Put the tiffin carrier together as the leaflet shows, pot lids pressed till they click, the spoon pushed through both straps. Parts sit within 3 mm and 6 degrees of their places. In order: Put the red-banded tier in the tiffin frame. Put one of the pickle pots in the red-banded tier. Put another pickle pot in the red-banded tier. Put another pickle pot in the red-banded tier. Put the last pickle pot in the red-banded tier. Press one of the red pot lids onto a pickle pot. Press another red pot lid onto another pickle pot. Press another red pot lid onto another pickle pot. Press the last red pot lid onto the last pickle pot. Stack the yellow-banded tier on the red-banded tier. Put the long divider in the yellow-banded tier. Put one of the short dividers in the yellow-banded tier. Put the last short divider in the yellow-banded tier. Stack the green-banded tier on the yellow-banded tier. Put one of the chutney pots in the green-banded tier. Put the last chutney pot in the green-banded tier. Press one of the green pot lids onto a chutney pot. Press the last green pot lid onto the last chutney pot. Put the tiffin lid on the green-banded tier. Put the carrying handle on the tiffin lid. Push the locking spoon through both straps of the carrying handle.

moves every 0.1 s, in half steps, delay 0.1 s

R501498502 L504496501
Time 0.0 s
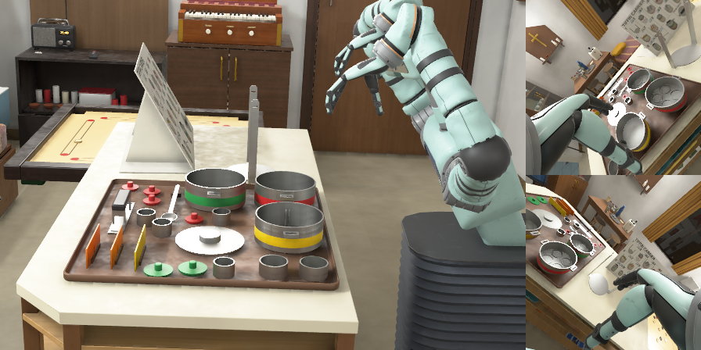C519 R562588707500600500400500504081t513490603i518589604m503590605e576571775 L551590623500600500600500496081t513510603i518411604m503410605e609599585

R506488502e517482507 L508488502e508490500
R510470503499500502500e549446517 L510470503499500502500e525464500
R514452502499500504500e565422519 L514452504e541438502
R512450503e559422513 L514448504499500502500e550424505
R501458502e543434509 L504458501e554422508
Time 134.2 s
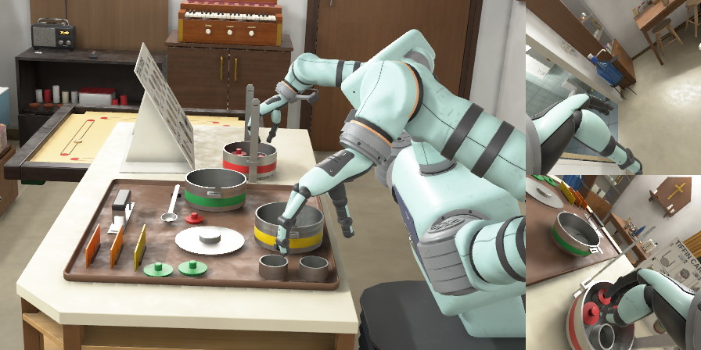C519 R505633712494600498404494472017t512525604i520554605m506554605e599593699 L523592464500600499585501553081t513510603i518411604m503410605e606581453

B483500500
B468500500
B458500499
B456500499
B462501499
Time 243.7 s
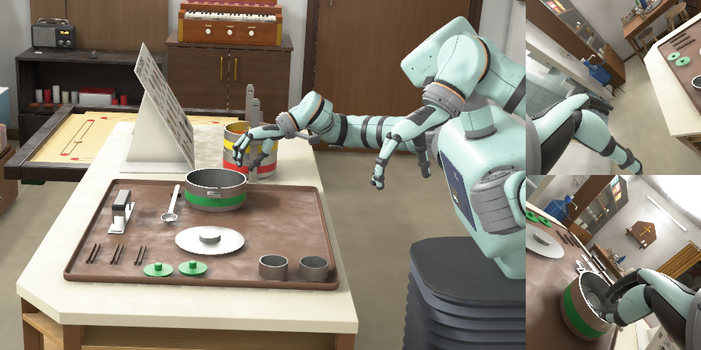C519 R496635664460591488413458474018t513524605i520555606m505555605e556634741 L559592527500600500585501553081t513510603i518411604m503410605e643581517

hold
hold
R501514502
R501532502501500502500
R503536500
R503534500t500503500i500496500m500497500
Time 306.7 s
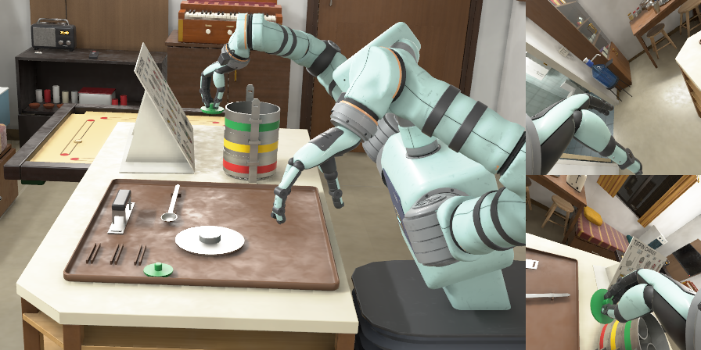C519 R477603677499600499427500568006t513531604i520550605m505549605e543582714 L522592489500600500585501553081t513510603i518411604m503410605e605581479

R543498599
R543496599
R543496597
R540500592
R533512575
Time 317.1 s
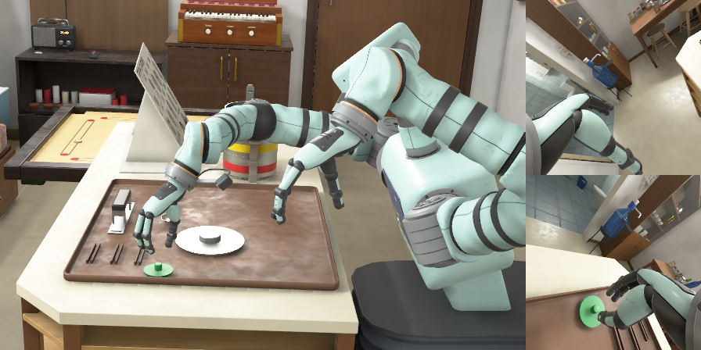C519 R460645565500600500421500439026t512520604i520559606m505559606e502605651 L522592489500600500585501553081t513510603i518411604m503410605e605581479

R503534500t501504500i500497500m500496500
R502526503t501506500i500494500m500494500
R502516503m500494500
R501506502t500505500i500494500m500494499
R501500502t500504500i500494500m500494499
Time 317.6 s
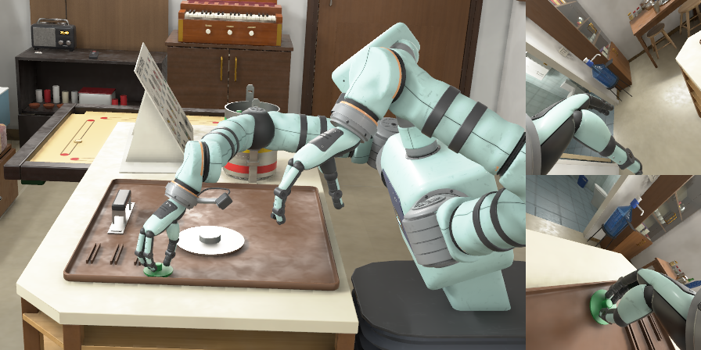C519 R460653565500600500421500439016t513525604i520554606m505553606e501610651 L522592489500600500585500553081t513510603i518411604m503410605e605581479

R502498503t500504500i500494500m500494500
Rt500504500i500494500m500495500
Rt500499500i500493500m500500499
Rt500503499i500497499m500498499
Rt501509497i499496498m500496498
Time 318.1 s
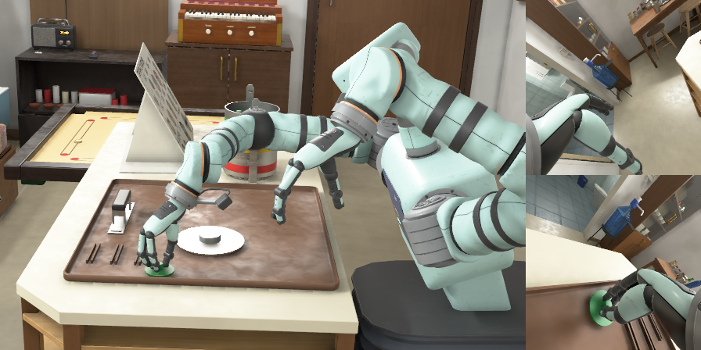C519 R460653565500600500421500439009t513526605i520547607m505549605e501610651 L522592489500600500585501553081t513510603i518411604m503410605e605581479

Rt501516495i499495497m500493498
Rt501514496i499496498m500495498
Rt501511497
R503494500
R505472507
R510450518500504500500
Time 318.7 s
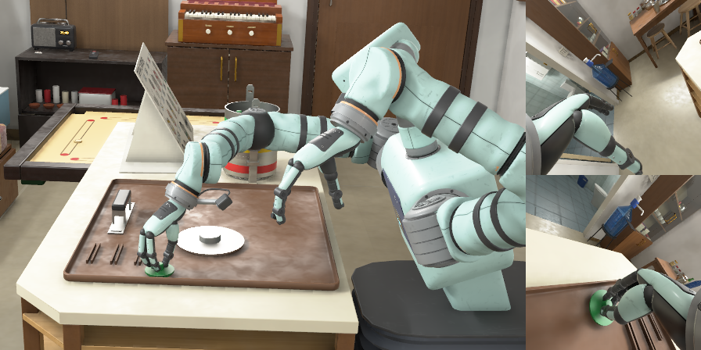C519 R460653565500600500421500439007t513528605i520547606m506548605e501610651 L522592489500600500585500553081t513510603i518411604m503410605e605581479

R528450546500512500500
R543458575500520500500t501511497i499495498
R549464590499524498500t501513495i498494497m499494497e520456581
R551464594499526498500t501514495i498493497
R553464592502526499500
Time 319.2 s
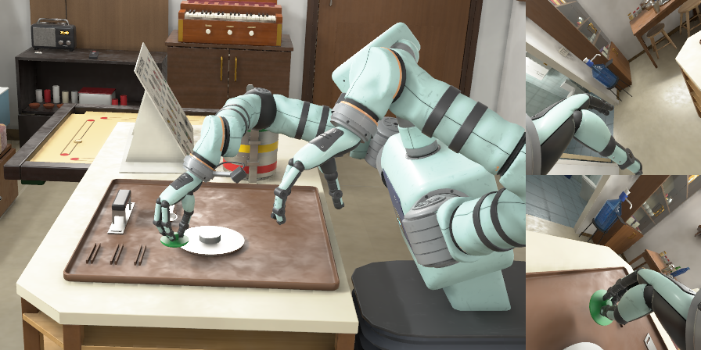C519 R467642580499600500413499450006t513529605i520547605m506548605e503600666 L522592489500600500585500553081t513510603i518411604m503410605e605581479

R553466592502526499500
R551464594500526497500
R551464594502526496500
R551464594503524498500
R551466594502524499500
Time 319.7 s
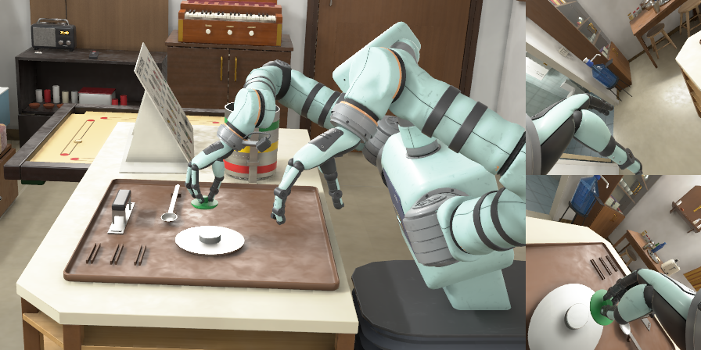C519 R479633606499600499404499472006t513529604i520548605m505547605e513589687 L522592489500600500585500553081t513510603i518411604m503410605e605581479

R551466594500526497500
R550464592500526497500
R552464591502526499500
R553464592502526499500
R551464594500526497500
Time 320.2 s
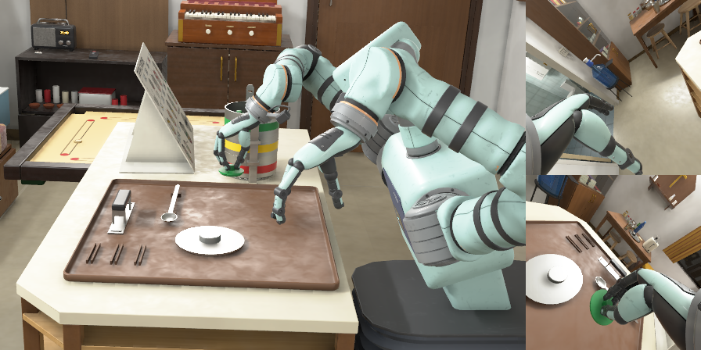C519 R490624632499600499400499496006t513529604i520548605m505547605e531583707 L522592489500600500585500553081t513510603i518411604m503410605e605581479

R551464594500526497500
R551466594503526498500
R550466592503526498500
R552464591500526497500
R552464591500526497500
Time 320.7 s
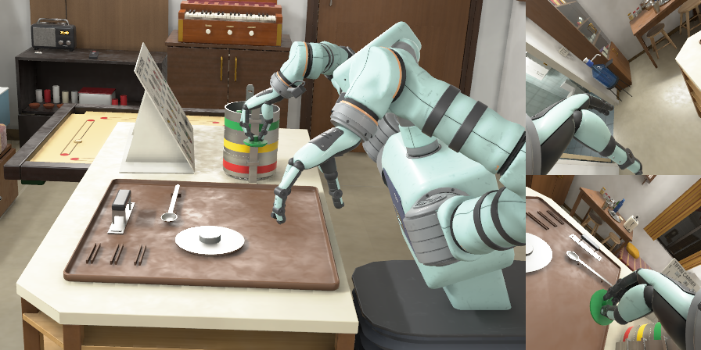C519 R502615658499600499402499520006t513529604i520548605m505547605e554586722 L522592489500600500585500553081t513510603i518411604m503410605e605581479

R551464594502526499500
R549464595502526499500
R542468595502526499500
R535472598502526499500
R516476603502528499500
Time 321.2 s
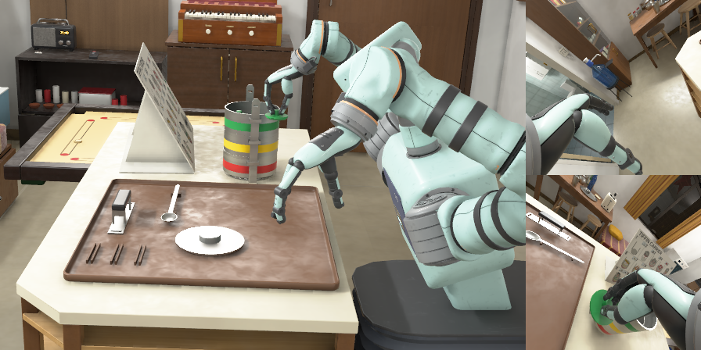C519 R513606684499600499409500542006t513529604i520548605m505547605e574596729 L522592489500600500585501553081t513510603i518411604m503410605e605581479

R499482606503528498500
R481490606503528498500e506510501
R471498598502526499500e492510503
R474510577503520500500e497508502
R482522554503514500500m500493497
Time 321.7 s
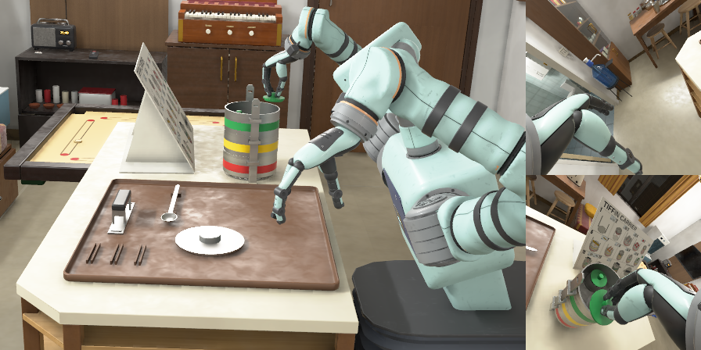C519 R510603712501600499423501564006t513529604i520548605m505547605e580601730 L521592489500600500585501553081t513510603i518411604m503410605e605581479

R492526530
R500520510
R502510499
R502502499501500502500
hold
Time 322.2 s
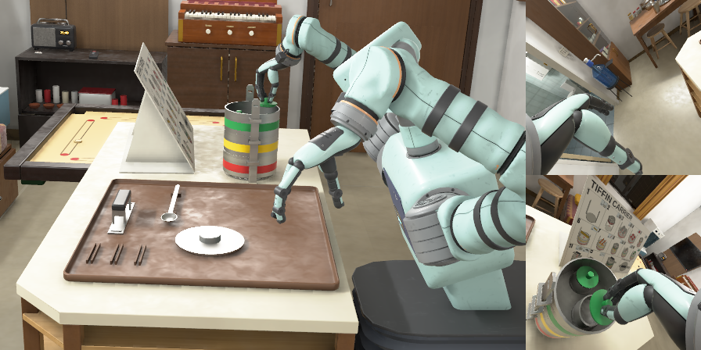C519 R506609719501600500427501568006t513529604i520548605m505547605e582603730 L522592489500600499585501553081t513510603i518411604m503410605e605581479

hold
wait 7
R502496496
hold
hold
hold
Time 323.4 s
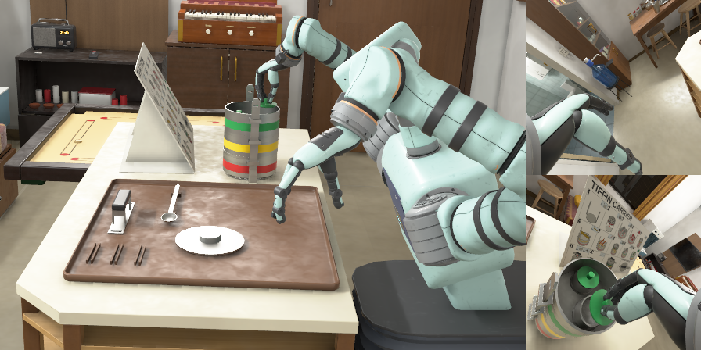C519 R506609719500600500427500568006t513529604i520548605m505547605e582603730 L522592489500600499585501553081t513510603i518411604m503410605e605581479

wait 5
R500516500503500498500
R498532501507500495500
R498528501
R500520500
R502514499
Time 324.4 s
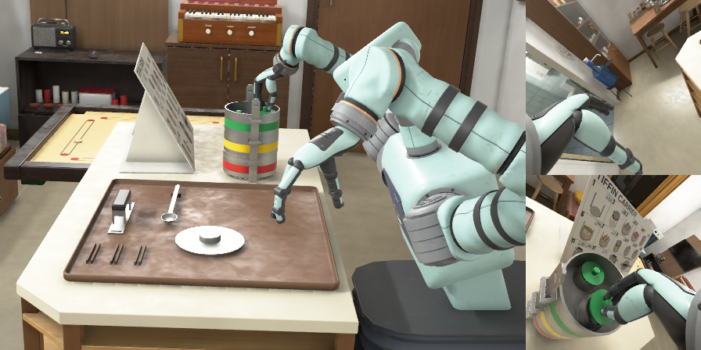C519 R506615719502600503427500568006t513529604i520548605m505547605e583603730 L521592489500600499585501553081t513510603i518411604m503410605e605581479

R503512498t500513496m500492496
R503510500
R503508500e498508501
R503514500
R501518502
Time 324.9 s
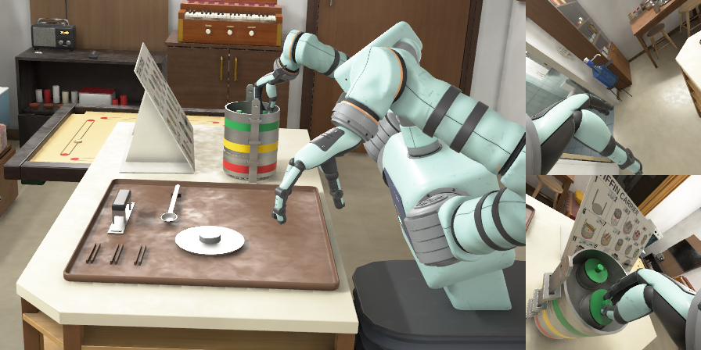C519 R506617719501600503427499568006t513529604i520548605m506547605e585605730 L522592489500600500585501553081t513510603i518411604m503410605e605581479

Rt501513495m499494497
R501516502
hold
hold
R501508502
R503502500t501510497i499495498m500495498
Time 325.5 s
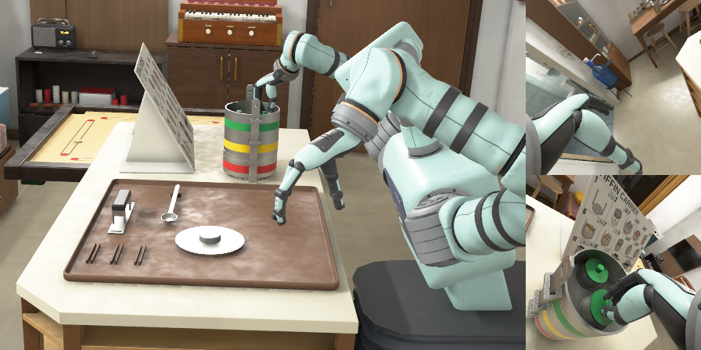C519 R506618719501600503427499568006t513529604i520548605m505547605e585605731 L522592488500600500585500553081t513510603i518411604m503410605e605581479

R504500502t500503499i500498499m500498499
R503500500t500499500i500501500m500501500
R503500500t500499500i500502500m500502500
Rt500498500i500502500m500502500
Rt500497500i500503500m500503500
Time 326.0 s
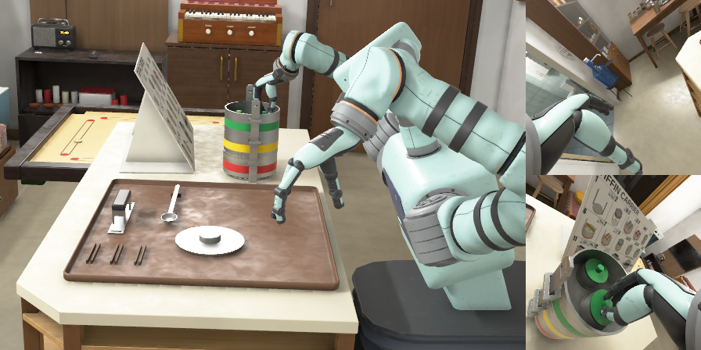C519 R506618719502600503427499568009t513528604i520549605m505549605e584605730 L522592489500600500585501553081t513510603i518411604m503410605e605581479

Rt500494500i500507500m500506500
Rt500493500i500508500m500506500
Rt500493501i500508501
Rt499494501i500506501
Rt499495501
Rt500498501i500502501
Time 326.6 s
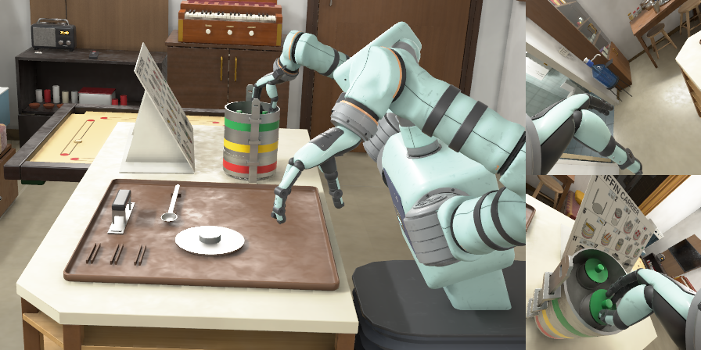C519 R506618719502600503427499568022t513522604i520557605m505556605e585605730 L522592489500600500585501553081t513510603i518411604m503410605e605581479

R503498500t500505500i500499500m500498500
Rt501511498i500496499m500496499
R503492500t501515496i499493498m500494498
R502470499t501511497
R503446498t499490502i500505501m500506501
R507426485500498500500t499480502i501513501m500514502
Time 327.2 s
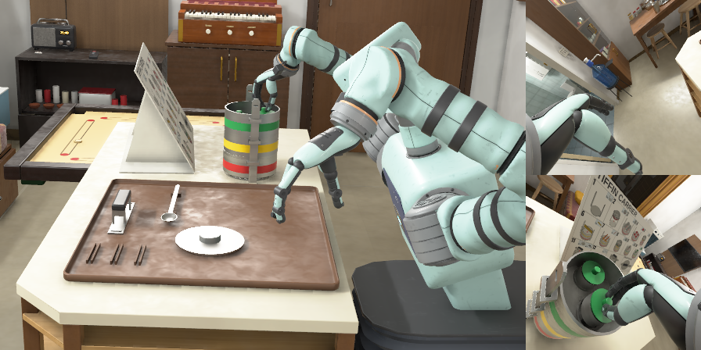C519 R506614719502600503427500568008t513531602i519553604m505551604e584604730 L522592489500600499585501553081t513510603i518411604m503410605e605581479

R514418468500494500500t499472501i501521500m500522501
R525444438500486500500t500478500i500519500m500519500
R534476413500478500500t500488500i500511500m500512500
R532494399500474500500t500496500m500504500
R522506396499474498500
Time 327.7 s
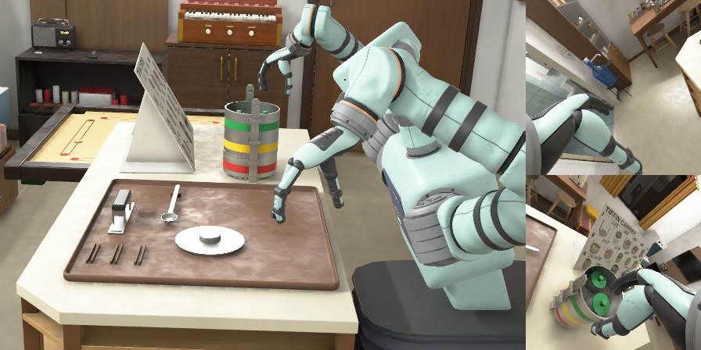C519 R512600704501600503419499558059t513504604i520575605m505575605e580598729 L522592489500600499585501553081t513510603i518411604m503410605e605581479

R505518396496478498500
R488528399496482498500
R472536405497484500500
R462540407497486500500
R460540408497486500500
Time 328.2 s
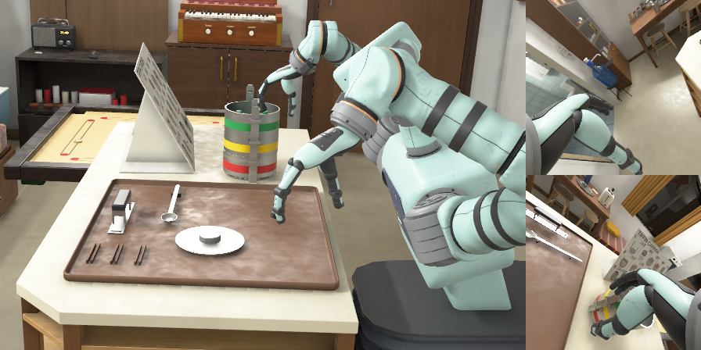C519 R511607677501600503410500543059t512503604i520575605m505575605e569592727 L521592489500600499585501553081t513510603i518411604m503410605e605581479

R460540408498486501500
R458540409497486502500e410478466
R458540409496484501500
R460540411498484501500
R460542411498486501500
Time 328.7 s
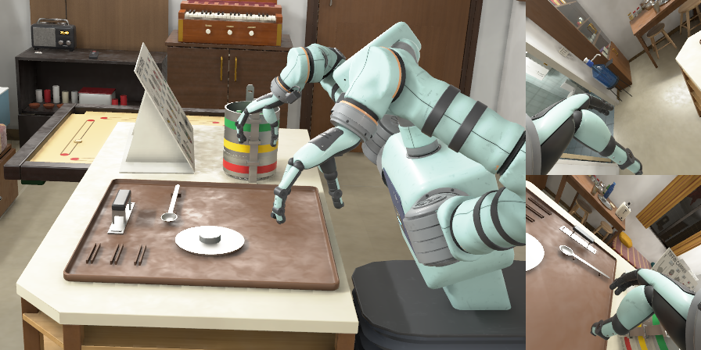C519 R501619652501600502405500530059t512503604i520575605m505575605e544586717 L522592489500600499585501553081t513510603i518411604m503410605e605581479

R458542409497486502500
R458542409497486502500
R460542411497486502500
R460540411497486502500
R458540412497484502500e429544427
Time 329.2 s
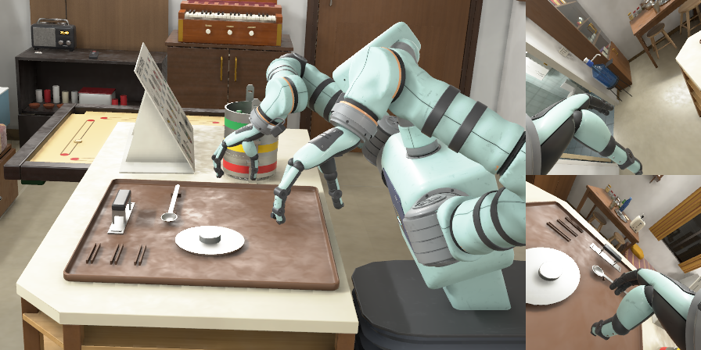C519 R491630627501600501402500518059t512503604i520575605m505575605e521587699 L521592489500600499585501553081t513510603i518411604m503410605e605581479

R459542414498484501500e435552428
R464538425498488501500
R472530436497490502500
R481520455497492502500
R488512472498494504500
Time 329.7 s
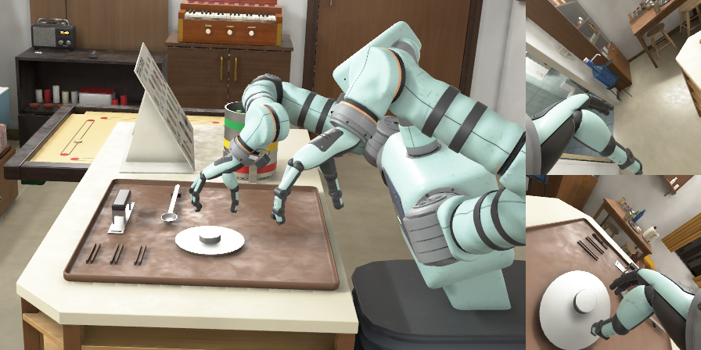C519 R482640605501600501400501507059t512503604i520575605m505575605e507597680 L522592489500600500585501553081t513510603i518411604m503410605e605581479

R492506486
R498504494498498501500
R499502496
R499500496
hold
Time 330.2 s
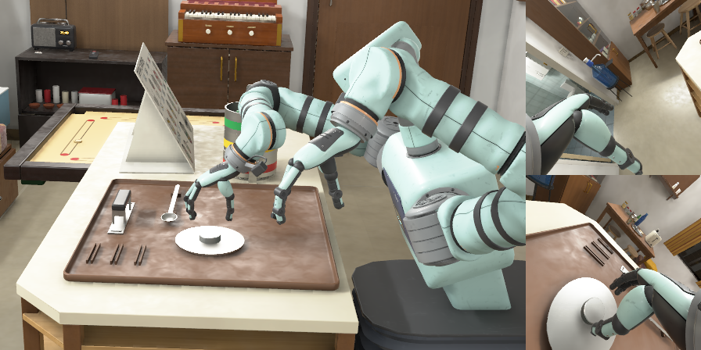C519 R481642601500600500400500505059t512503604i520575605m505575605e505600676 L522592489500600500585501553081t513510603i518411604m503410605e605581479

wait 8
R502496503
hold
R502498503
hold
hold
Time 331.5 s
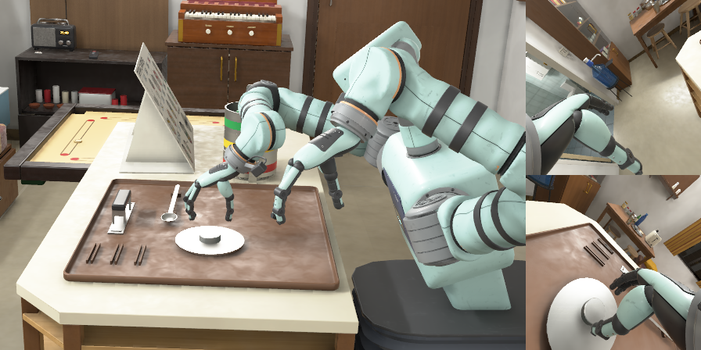C519 R481643601500600500400500505059t512503604i520575605m505575605e505600676 L522592489500600500585501553081t513510603i518411604m503410605e605581479

R504514502500498500500
R504530502
R504536502
R504534502t500503500i500497500m500497500
R504524502t500505500i500495500m500495500
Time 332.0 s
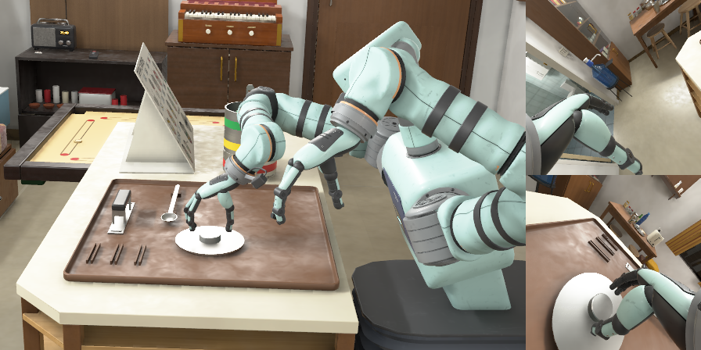C519 R481649602500600500400500504059t512504604i520575605m505575605e505604676 L521592489500600500585500553081t513510603i518411604m503410605e605581479

R501514502t500505500i500495500m500495500
R501506502t500505500i500495500m500495500
Rt500504500i500495500m500495500
Rt500504500i500495500m500495500
Rt500504500i500495500m500495500
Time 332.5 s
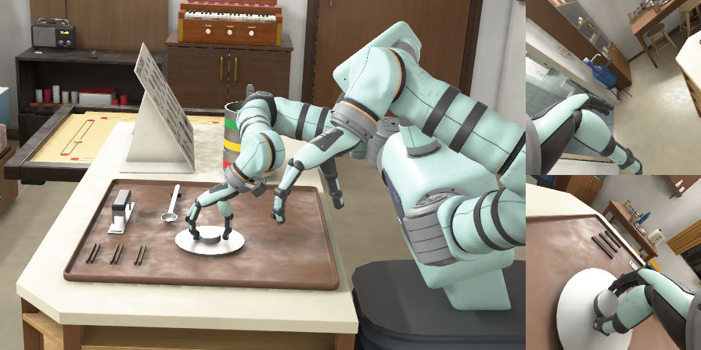C519 R481653602500600500400500504045t513510605i520567605m505567605e504606676 L522592489500600500585501553081t513510603i518411604m503410605e605581479

Rt500504500i500495500m500495500
Rt500501500i500495500m500499500
Rt500503500i500499500m500498500
Rt501511498i499496499m500495498
Rt501519497i499493499m500492498
Rt501520496i499491498m500491497
R503494500t501520496i499490498m500490497
R503472500m500489497
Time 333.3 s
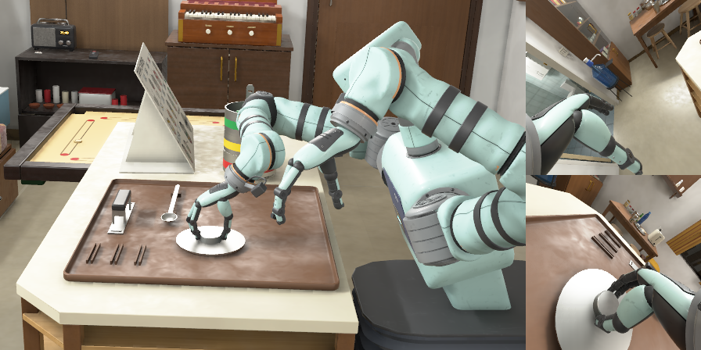C519 R481653602500600500400500504038t513513604i520563605m505564605e504606676 L522592489500600500585500553081t513510603i518411604m503410605e605581479

R502446503i499490498e504476502
R502422510e509464506
R501408522500502500500
R498408543500506500500
R496418567500510500500
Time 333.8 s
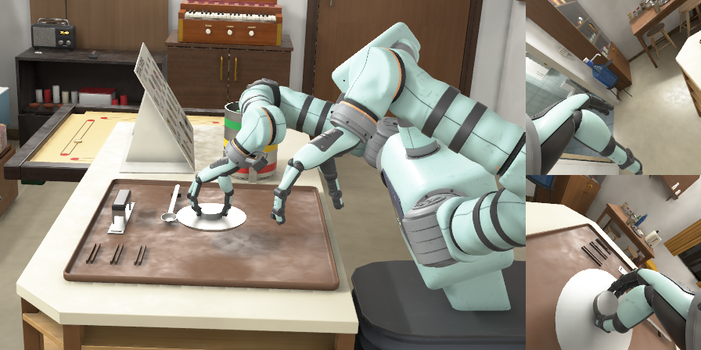C519 R481638604500600500400500504037t513513604i520563605m505563605e507597678 L521592489500600500585500553081t513510603i518411604m503410605e605581479

R496428581500512500500
R494432585500512500500
R495434587502512499500
R495432587503512500500e541486547
R495432587503512500500
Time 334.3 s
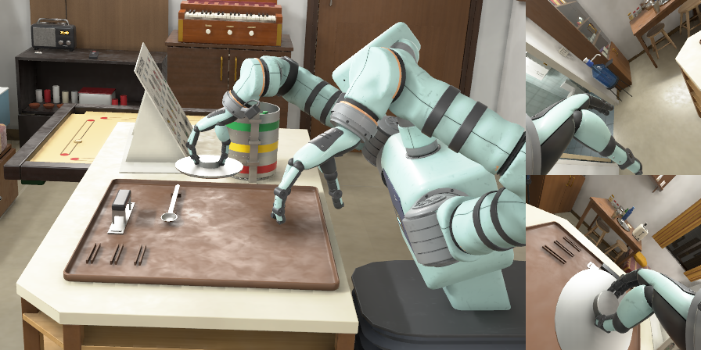C519 R477618624500600499401500515037t513513604i520563605m505563605e517588693 L521592489500600500585500553081t513510603i518411604m503410605e605581479

R495434587500514500500
R494436585500514500500
R495436587503512500500
R502440589503512500500
R509448594500514500500
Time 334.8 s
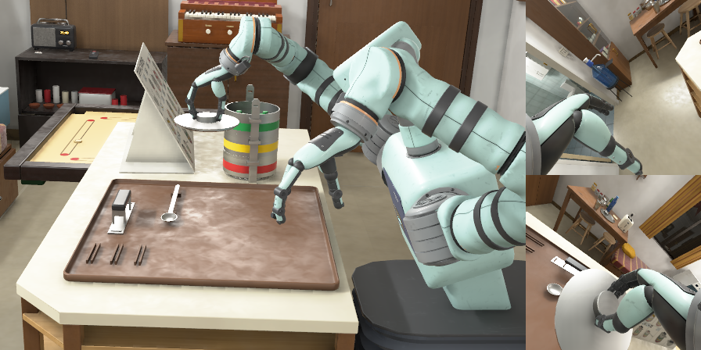C519 R474601648500600500403500526037t513513604i520563605m505563605e528584704 L521592489500600500585501553081t513510603i518411604m503410605e605581479

R522460594500514500500
R533472596503514500500
R543484597503512500500
R548492596500512500500
R551496594500512500500
